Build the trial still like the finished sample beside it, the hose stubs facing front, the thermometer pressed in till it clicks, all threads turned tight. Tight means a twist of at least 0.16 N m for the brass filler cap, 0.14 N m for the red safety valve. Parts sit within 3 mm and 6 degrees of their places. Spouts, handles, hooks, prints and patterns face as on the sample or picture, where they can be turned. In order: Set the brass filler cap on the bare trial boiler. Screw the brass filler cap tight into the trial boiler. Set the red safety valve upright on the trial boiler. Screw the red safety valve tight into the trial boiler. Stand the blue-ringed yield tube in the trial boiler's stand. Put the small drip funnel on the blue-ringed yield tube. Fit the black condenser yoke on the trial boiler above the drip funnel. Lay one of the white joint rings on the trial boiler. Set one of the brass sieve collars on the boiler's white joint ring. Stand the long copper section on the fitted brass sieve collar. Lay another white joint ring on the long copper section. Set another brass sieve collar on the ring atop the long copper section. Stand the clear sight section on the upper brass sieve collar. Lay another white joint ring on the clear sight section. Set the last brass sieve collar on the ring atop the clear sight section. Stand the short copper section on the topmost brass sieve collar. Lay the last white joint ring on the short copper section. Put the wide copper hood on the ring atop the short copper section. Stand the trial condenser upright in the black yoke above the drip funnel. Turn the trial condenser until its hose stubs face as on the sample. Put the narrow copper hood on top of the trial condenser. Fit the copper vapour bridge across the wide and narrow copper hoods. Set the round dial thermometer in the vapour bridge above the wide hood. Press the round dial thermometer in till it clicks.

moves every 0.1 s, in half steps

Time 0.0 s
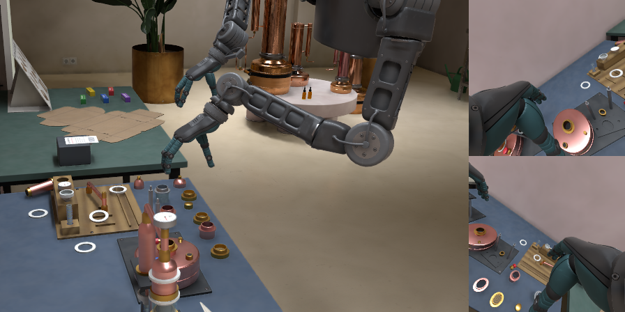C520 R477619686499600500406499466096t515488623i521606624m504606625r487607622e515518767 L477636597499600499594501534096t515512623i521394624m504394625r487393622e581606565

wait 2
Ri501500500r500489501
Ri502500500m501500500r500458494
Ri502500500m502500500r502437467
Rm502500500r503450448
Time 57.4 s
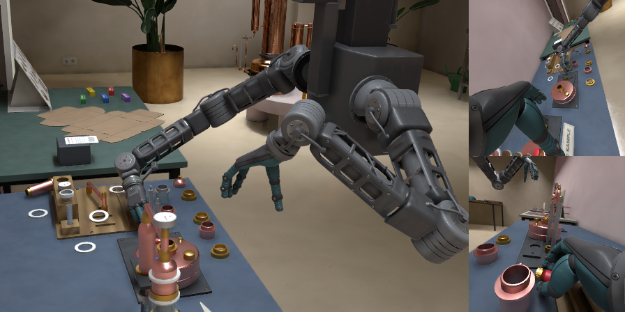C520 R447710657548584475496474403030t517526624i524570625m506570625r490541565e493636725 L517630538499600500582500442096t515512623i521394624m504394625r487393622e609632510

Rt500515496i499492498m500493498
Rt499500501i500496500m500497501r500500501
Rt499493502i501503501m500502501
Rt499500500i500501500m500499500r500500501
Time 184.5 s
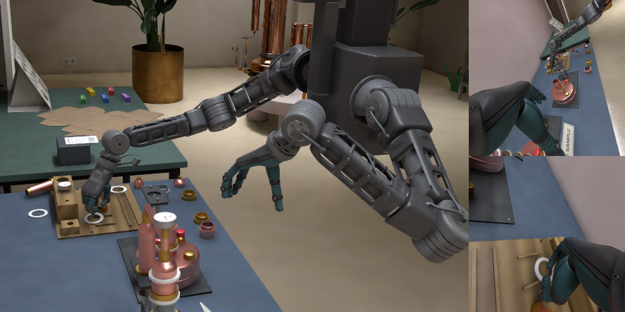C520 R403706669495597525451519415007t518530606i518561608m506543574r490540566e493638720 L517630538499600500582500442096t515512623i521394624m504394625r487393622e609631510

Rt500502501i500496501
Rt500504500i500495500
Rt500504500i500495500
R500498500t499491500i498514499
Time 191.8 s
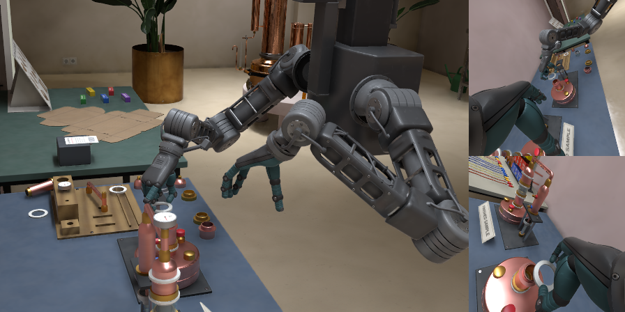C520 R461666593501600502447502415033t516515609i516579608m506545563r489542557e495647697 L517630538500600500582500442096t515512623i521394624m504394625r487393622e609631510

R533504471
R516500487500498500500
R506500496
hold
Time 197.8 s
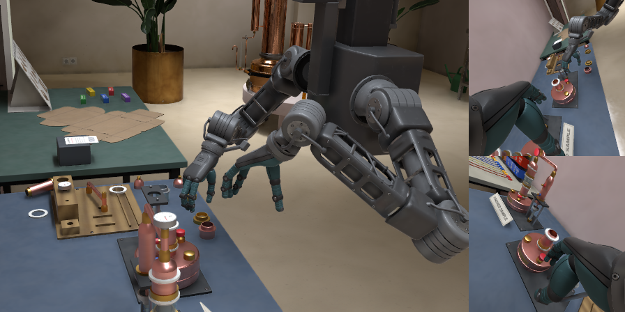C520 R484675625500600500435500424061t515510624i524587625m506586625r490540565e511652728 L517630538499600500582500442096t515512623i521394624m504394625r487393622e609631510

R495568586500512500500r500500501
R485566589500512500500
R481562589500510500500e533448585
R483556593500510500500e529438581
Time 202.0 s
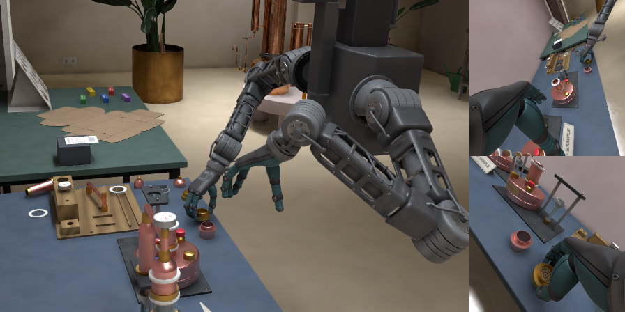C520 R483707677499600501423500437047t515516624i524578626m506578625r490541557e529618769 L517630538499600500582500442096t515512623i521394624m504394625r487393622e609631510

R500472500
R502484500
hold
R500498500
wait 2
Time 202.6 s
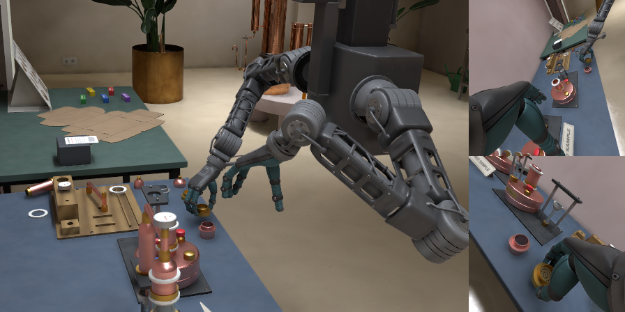C520 R483704677500600501423500437047t515516624i524578626m506578625r490542556e528615769 L517630538499600500582500442096t515512623i521394624m504394625r487393622e609631510

R498492488
R495484476
R492472452
R490462432
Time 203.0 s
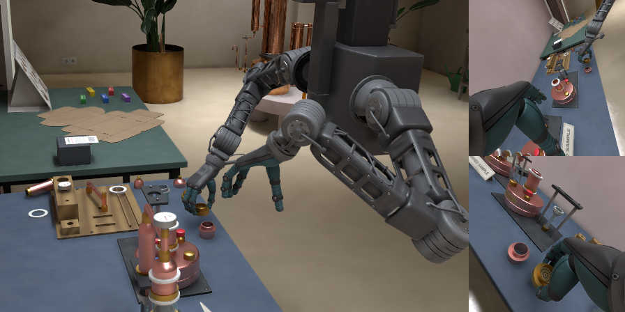C520 R482700670500600501422500437047t515516624i524578626m506578625r490542556e528619768 L517630538499600500582500442096t515512623i521394624m504394625r487393622e609631510

R489452414
R491446404
R492444402498500500500
R494444402
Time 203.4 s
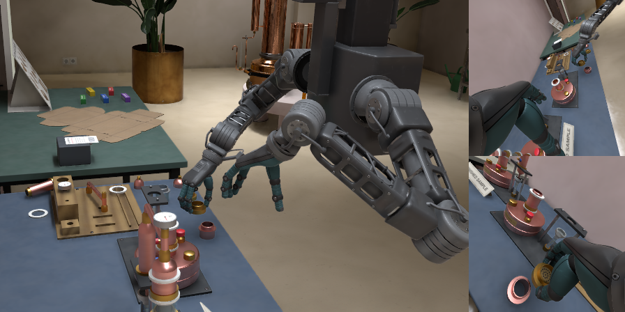C520 R480689651500600500422500437047t515516624i524578626m506578625r490542556e525637756 L517630538500600499582500442096t515512623i521394624m504394625r487393622e609631510

R498444402
R502442402500498500500
R505440404e454552398
R507440406e454540394
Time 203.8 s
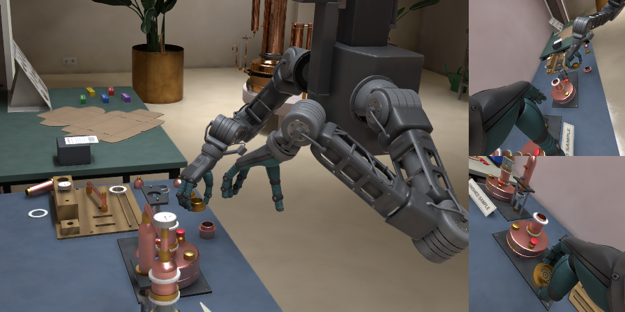C520 R481678631500600500423500437047t515516624i524578626m506578625r490542556e518651736 L517630538500600499582500442096t515512623i521394624m504394625r487393622e609631510

R507438408e456530390
R507436410498500500500e458522387
R497436412e456510388
R483442415e458498391
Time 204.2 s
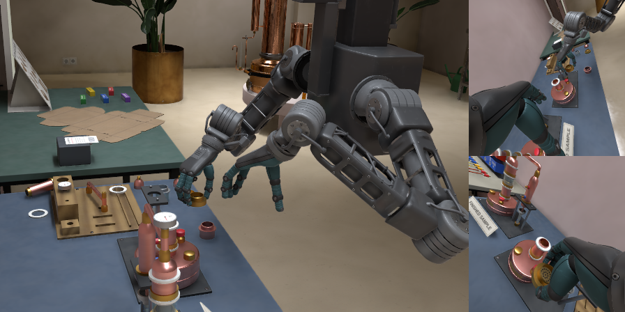C520 R481665613500600499423500437047t515516624i524578626m506578625r490542556e509656713 L517630538500600500582500442096t515512623i521394624m504394625r487393622e609631510

R461456415e460486401
R443474418e465480413
R433490426e469480429
R438502436498500500500e478482445
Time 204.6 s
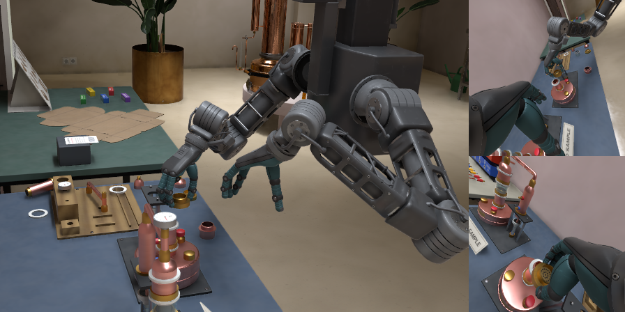C520 R470660596500600500423500437047t515516624i524578626m506578625r490542556e501652695 L517630538499600499582500442096t515512623i521394624m504394625r487393622e609631510

R452508456
R471508473
R486506489
hold
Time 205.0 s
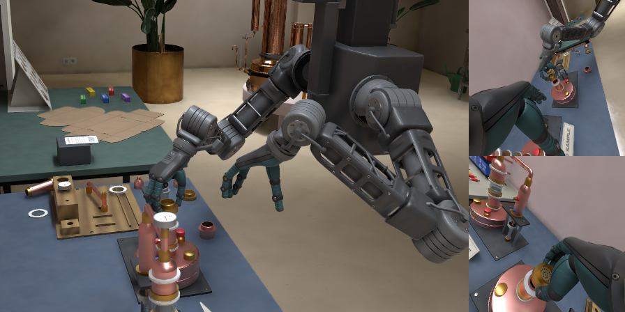C520 R464662591501600499423500437047t515516624i524578626m506578625r490542556e499650689 L517630538499600500582500442096t515512623i521394624m504394625r487393622e609631510

hold
hold
R500510500
R500520500500500498500
R500530500
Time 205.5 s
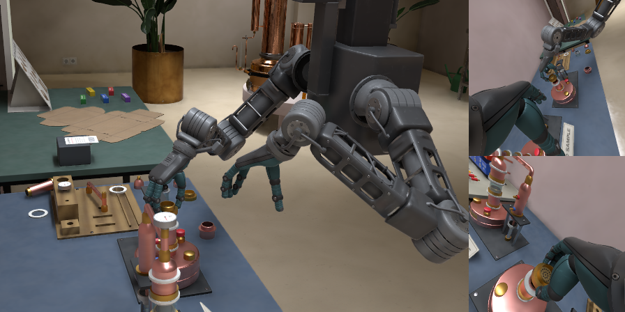C520 R464664591501600499423500437047t515516624i524578626m506578625r490542556e500651690 L517630538499600500582500442096t515512623i521394624m504394625r487393622e609631510

R500530500
R500526500
R500520500
R500516500
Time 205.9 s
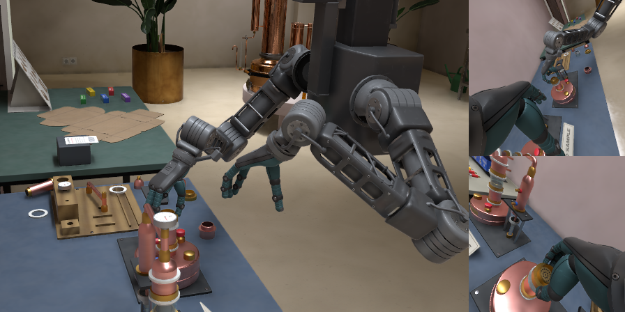C520 R464669591501600499423500437047t515516624i524578626m506578625r490542556e501652691 L517630538499600500582500442096t515512623i521394624m504394625r487393622e609631510

R500514500i498490498m501492498r500501500
R500508500
hold
hold
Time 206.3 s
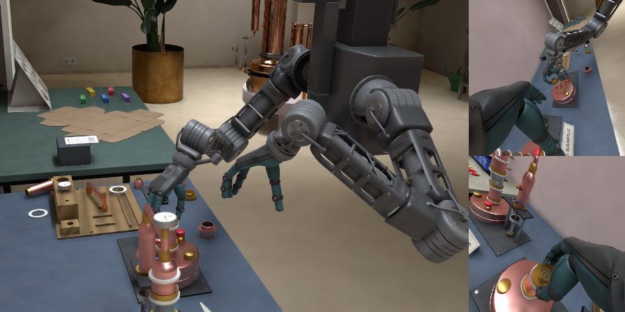C520 R464671591501600499423500437048t515516624i523578625m507578625r490543556e502653691 L517630538499600500582500442096t515512623i521394624m504394625r487393622e609631510

R500502500t501509499i499495499m500496499
Rt500499500i500500501m500499500
Rt500498500i500502500m500502500
Rt500496500i500504500m500504500
Rt500493500i500507499m500508500r500499502
Rt500494500m500506500r500498506
Rt500497500i500503500m500503500r500497507
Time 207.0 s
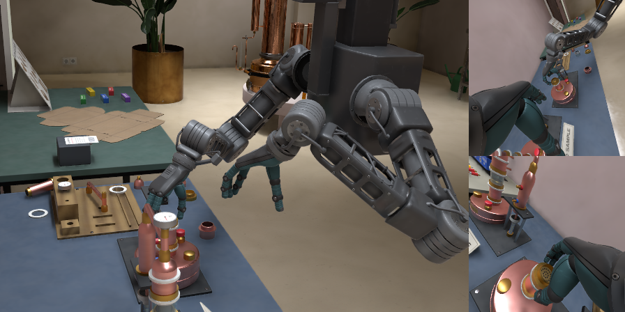C520 R464671591501600499423500437062t515509624i523585625m507586625r490542558e502653691 L517630538499600500582500442096t515512623i521394624m504394625r487393622e609631510

Rr500499506
R500492500r500500504
R500480500
R500466502t500499500i500501500
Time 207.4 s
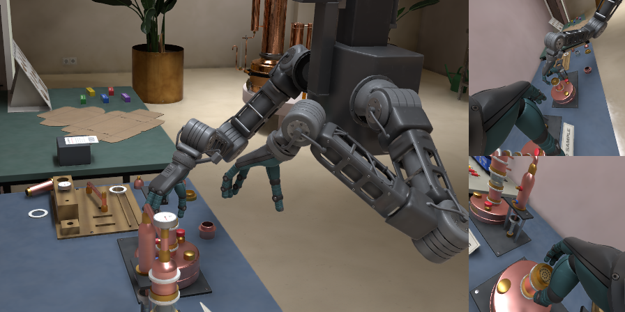C520 R464670591501600499423500437063t515508624i523586625m507586625r490541565e502653691 L517630538499600500582500442096t515512623i521394624m504394625r487393622e609631510

R498454508500498500500r500500501
R497452528500494500500
R494458556500488500500
R491470586500484500500
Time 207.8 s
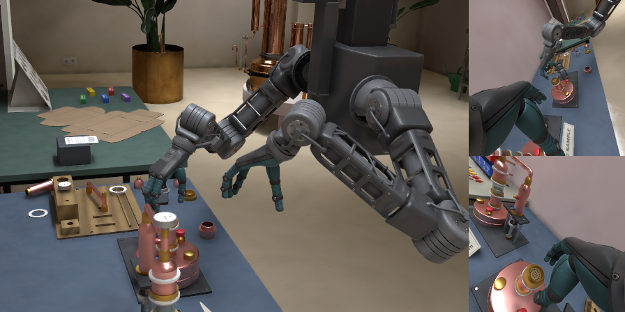C520 R464660597501600499425500433064t515507624i524586625m507586625r490541566e499651694 L517630537499600500582500442096t515512623i521394624m504394625r487393622e609631510

R488480607500482500500
R488488615500482500500
R488496617500480500500e514482618
R488504617502480500500e522474621
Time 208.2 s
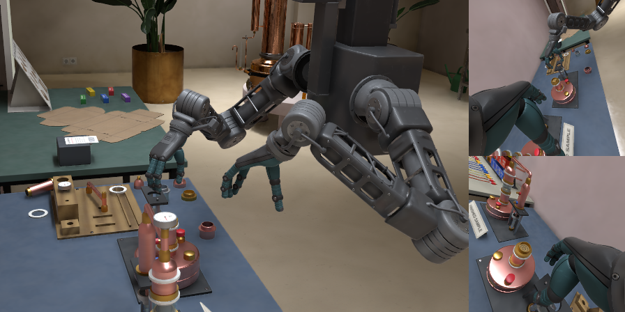C520 R462657619501600498435499424064t515507624i524586625m507586625r490541566e501649716 L517630538499600500582500442096t515512623i521394624m504394625r487393622e609632510

R488510617502480500500
R488516615500478500500
R488524613500478500500
R488528613502480500500
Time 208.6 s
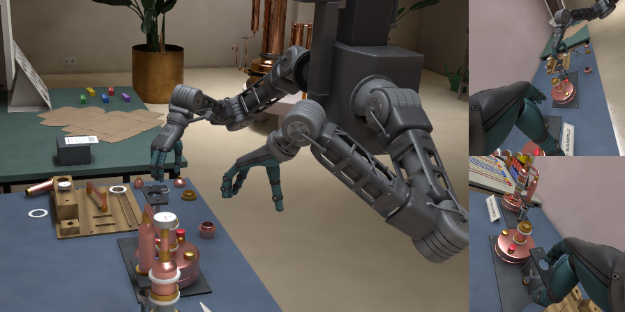C520 R459660643500600499447499415064t515507624i524586625m507586625r490541566e509641741 L517630538499600500582500442096t515512623i521394624m504394625r487393622e609631510

R486534611502480500500
R484540609500480500500
R484546607500480500500e549444570
R484550605500482500500e544450556
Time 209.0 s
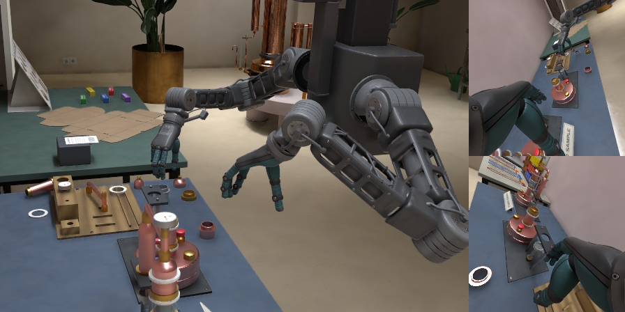C520 R456668665500600500460500408064t515507624i524586625m507586625r490541566e519629758 L517630538499600500582500442096t515512623i521394624m504394625r487393622e609631510

R484554603500484500500e540456545
R484556601502484500500
R484558601502484500500
R482560599500486500500
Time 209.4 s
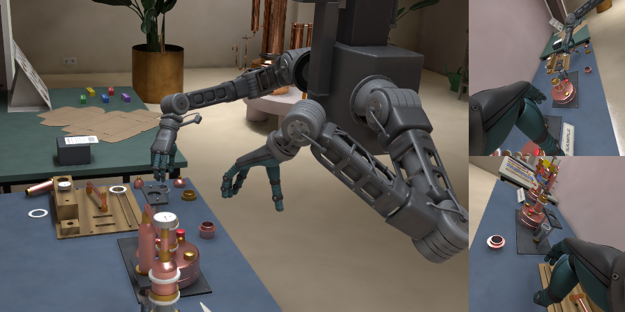C520 R453679686500600500471500404064t515507624i524586625m507586625r490541566e526622766 L517630538499600500582500442096t515512623i521394624m504394625r487393622e609631510

R480562599500488500500
R481560593502488502500
R483556585502490502500
R486546569502492500500
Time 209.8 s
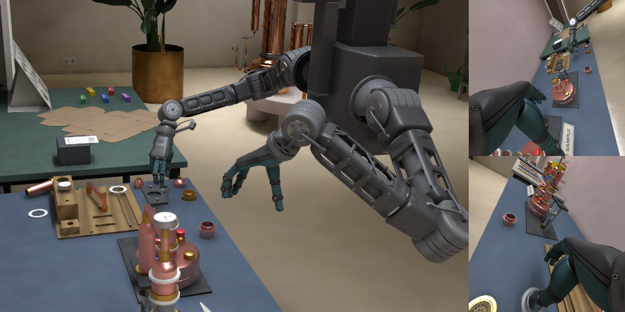C520 R449692705500600500479500402064t515507624i524586625m507586625r490541566e530624766 L517630538499600500582500442096t515512623i521394624m504394625r487393622e609631510

R490532548
R493516526
R498508510500498500500
hold
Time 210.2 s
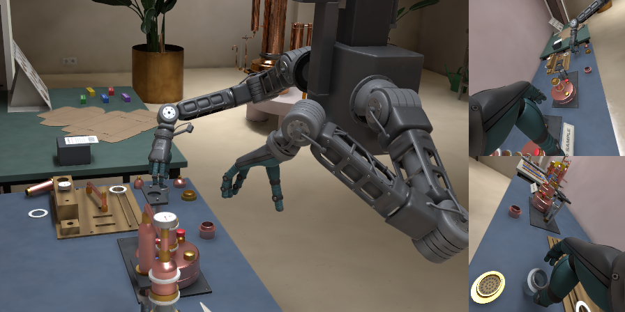C520 R448696712500600500481500402064t515507624i524586625m507586625r490541566e530626765 L517630538499600500582500442096t515512623i521394624m504394625r487393622e609631510

hold
hold
R500510500
R498524498
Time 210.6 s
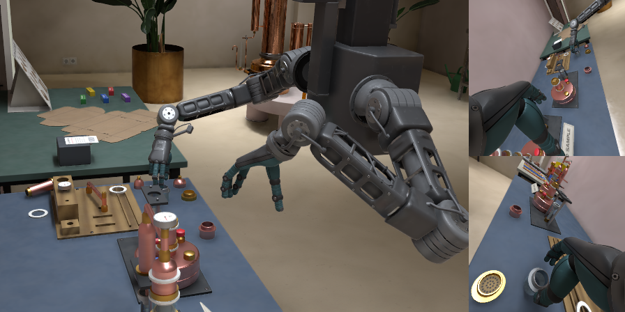C520 R448697712500600500482500402064t515507624i524586625m507586625r490541566e530626765 L517630538499600500582500442096t515512623i521394624m504394625r487393622e609631510

R498538498
R498544498502500502500t500501500
R500542500t500506500i500497500m500497500
R500530500t500503500m500498500
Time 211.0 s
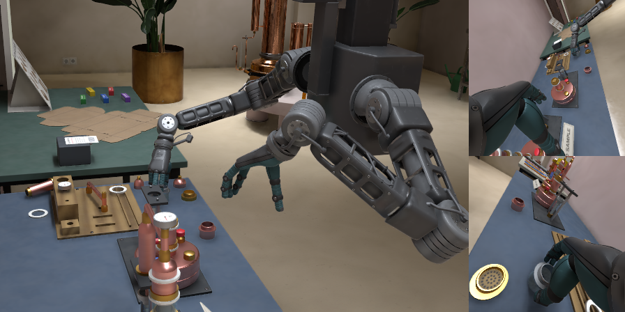C520 R447706712500600501482501402060t515510624i523585625m507585625r490541566e530631762 L517630538499600500582500442096t515512623i521394624m504394625r487393622e609631510

R500516500t500506500i500496500m500497500r500500499
R500506500t500499500i500499500m500499500r500499500
hold
Rt500504500i500495500m500495500r500500501
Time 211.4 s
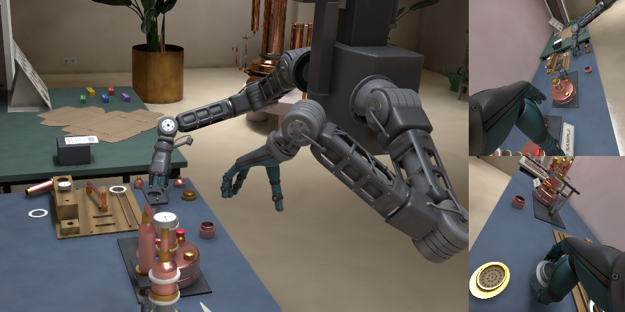C520 R448707712499600501482501402057t515511624i523583625m507583625r490540566e530632762 L517630538499600500582500442096t515512623i521394624m504394625r487393622e609631510

Rt500505500
Ri500495500m500495500
Rt500504500i500495500m500495500
Rt500504500i500495500m500495500
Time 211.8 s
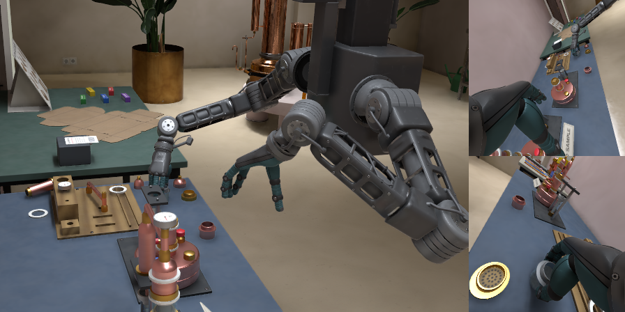C520 R448707712499600501482501402045t515517625i523576625m507576625r490540566e530632762 L517630538499600500582500442096t515512623i521394624m504394625r487393622e609631510

Rt500504500i500495500m500495500
Rt500501500i500499500m500499500
Rt500508499i500497499m500497499r500500498
Rt501515497i499495499m499495498r500500497
Rt501518497i499492499m499492498r500500497
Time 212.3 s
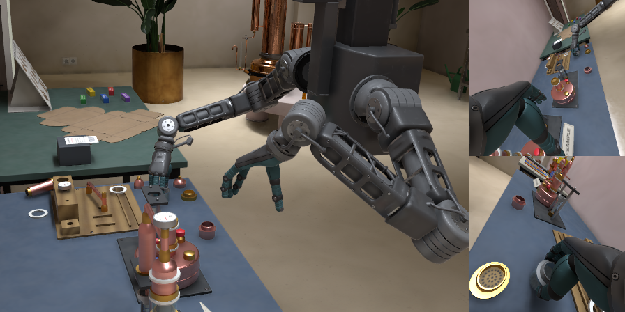C520 R448707712499600501482501402041t515518624i524574625m506574625r490540565e530632762 L517630538499600500582500442096t515512623i521394624m504394625r487393622e609631510

Rt501516497r500500497
Rt501517497i499490498m500490497r500500497
Rr500500497
Rr500500497
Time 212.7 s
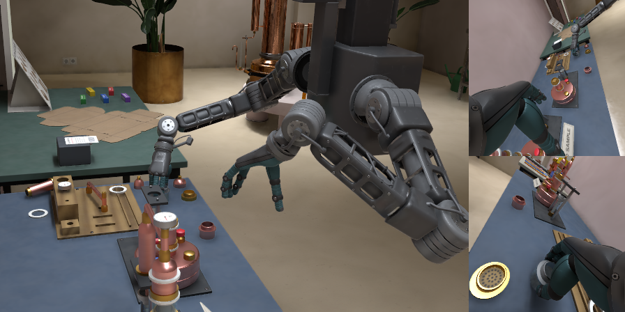C520 R448707712499600501482501402040t515519624i523573625m506574625r490540561e530632762 L517630538499600500582500442096t515512623i521394624m504394625r487393622e609631510

hold
Rm500491498r500501497
R500498500
R500492500
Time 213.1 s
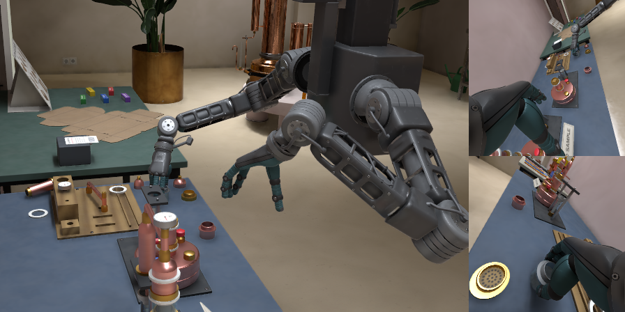C520 R448707712499600501482501402040t515519624i523573625m506574625r490541557e530632762 L517630538499600500582500442096t515512623i521394624m504394625r487393622e609631510

R500484502r500501499
R498474502
R498468502
R500470500
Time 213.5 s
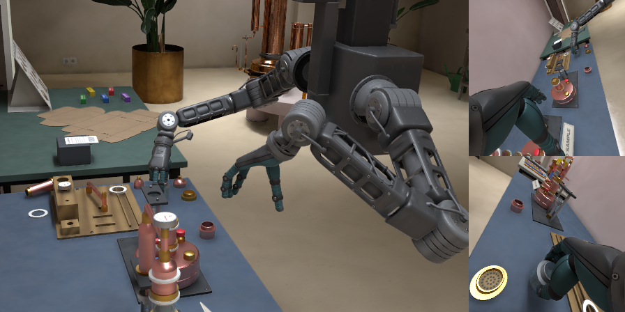C520 R447702712499600501482501402040t515519624i523573625m506574625r490542557e530630763 L517630538499600500582500442096t515512623i521394624m504394625r487393622e609631510

R500478500
R500488500
hold
hold
hold
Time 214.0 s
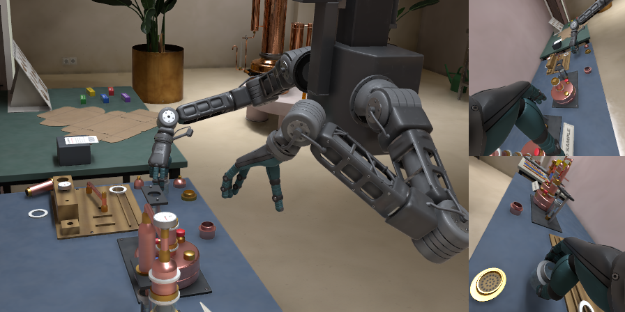C520 R447699712499600501482501402040t515519624i523573625m506574625r490542556e530628764 L517630538499600500582500442096t515512623i521394624m504394625r487393622e609631510

R502492488
R505482474
R508464452
R514450433
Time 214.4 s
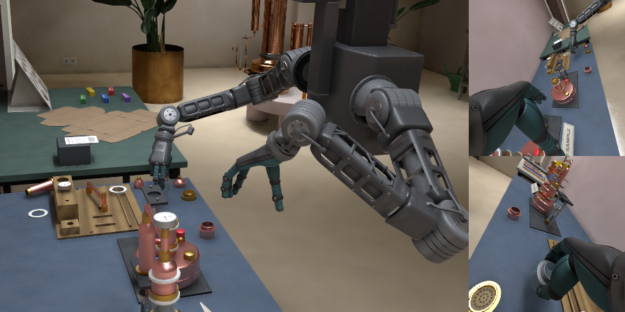C520 R449695705499600501482501402040t515519624i523573625m506574625r490542556e530627765 L517630538499600500582500442096t515512623i521394624m504394625r487393622e609631510

R517436417e486478507
R521432411498500500500e482480503
R523430407e478486499
R523430407e474498491
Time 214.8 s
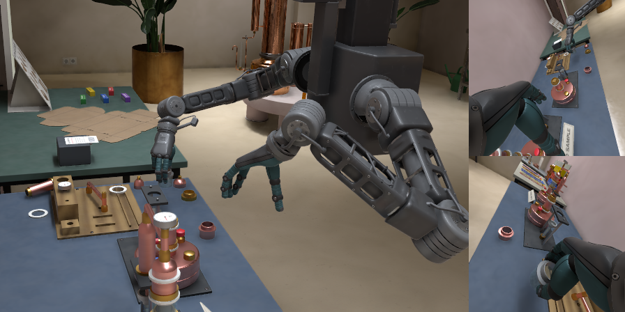C520 R453681687499600501482501402040t515519624i523573625m506574625r490542556e526623765 L517630538499600500582500442096t515512623i521394624m504394625r487393622e609631510

R523430407
R521430405
R520432403498500500500
R520436401
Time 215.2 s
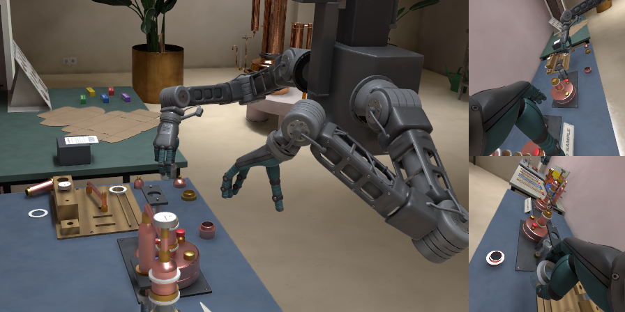C520 R457667668499600500481500402040t515519624i523573625m506574625r490542556e519626760 L517630538500600500582500442096t515512623i521394624m504394625r487393622e609631510

R518440399
R516444397498500500500
R514450393
R514458389
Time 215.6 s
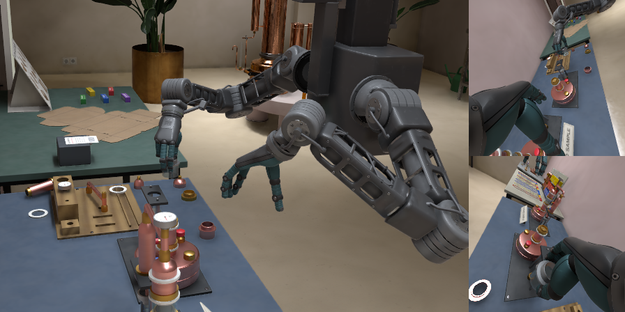C520 R461656646499600500481499402040t515519624i523573625m506574625r490542556e508635746 L517630538500600499582500442096t515512623i521394624m504394625r487393622e609631510

R512466387
R512472385498500500500
R510480384
R510490384
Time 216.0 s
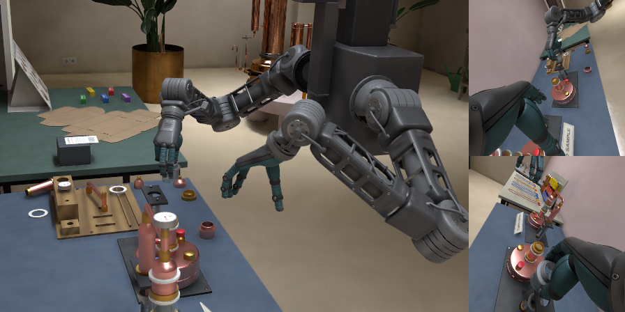C520 R463651622499600499481499402040t515519624i523573625m506574625r490542556e496640725 L517630538500600499582500442096t515512623i521394624m504394625r487393622e609631510

R508500382
R508508384
R506514392498500502500
R503518404
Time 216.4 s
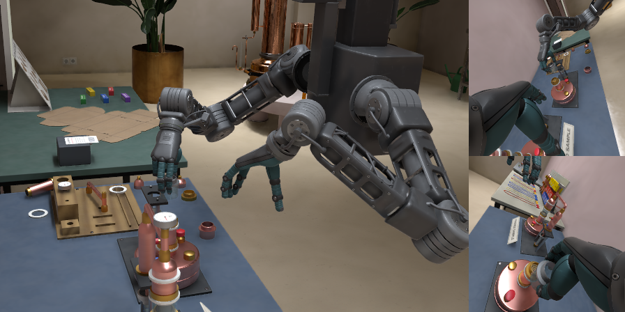C520 R464653599499600499481499402040t515519624i523573625m506574625r490542556e491641704 L517630538500600499582500442096t515512623i521394624m504394625r487393622e609631510

R501518430
R500512456
R499508482
hold
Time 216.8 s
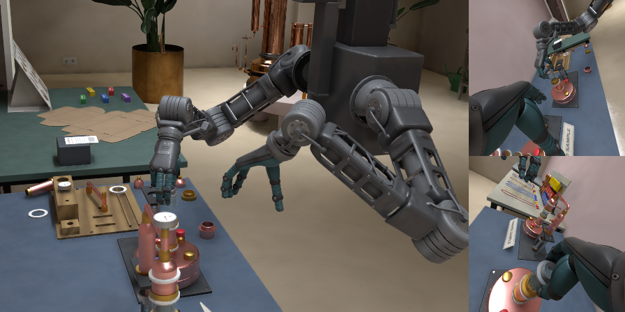C520 R464655591499600498481498402040t515519624i523573625m506574625r490542556e490642695 L517630538499600500582500442096t515512623i521394624m504394625r487393622e609631510

hold
hold
R500510500
R500520500
R502526500
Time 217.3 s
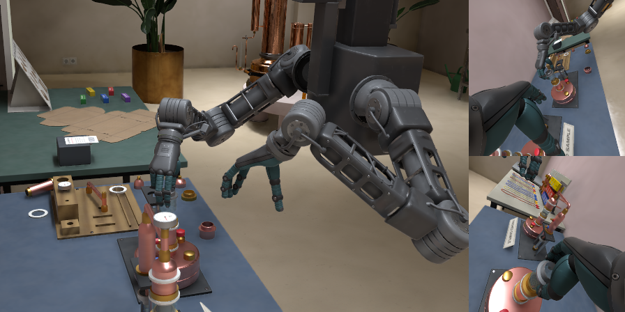C520 R464657591499600498481498402040t515519624i523573625m506574625r490542556e491642696 L517630538499600500582500442096t515512623i521394624m504394625r487393622e609631510

R502524500
R500522500
R498520500
R500518500
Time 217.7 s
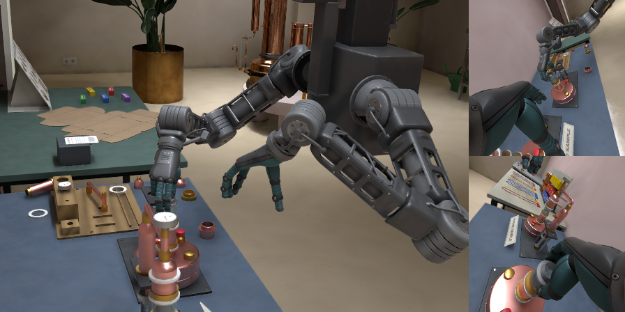C520 R464662591498600498481498402040t515519624i523573625m506574625r490542556e492644697 L517630538499600500582500442096t515512623i521394624m504394625r487393622e609631510

R500516500
R500510500
hold
hold
